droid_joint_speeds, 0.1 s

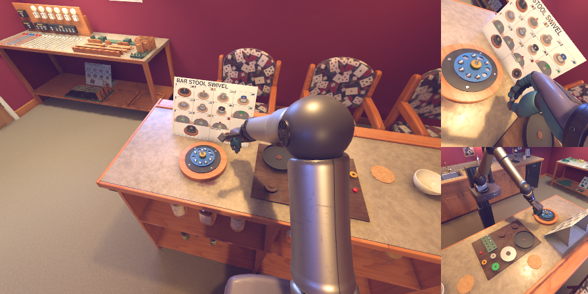R joints -22 40 -2 91 27 13 -32, 611 238 131, 0 0 -100, 88 48 -1, 8, tips 15 34 124, 24 55 125, 7 58 125, -10 43 56, -22 42 51. Torso joints 888. Base. Camera 21 173 774, 67 15 -73, 22 -98 0

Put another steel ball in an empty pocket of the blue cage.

[0.00, 0.26, 0.33, -0.53, -0.11, 0.30, -0.32, 1.00, 0.000, 0.000, 0.000, 0.000, 0.000, 0.000, 0.000, 0.000, 0.000, 0.000, 0.000, 0.000, 0.000, 0.000, 0.000, 0.005, 0.000, 0.000, 0.00]
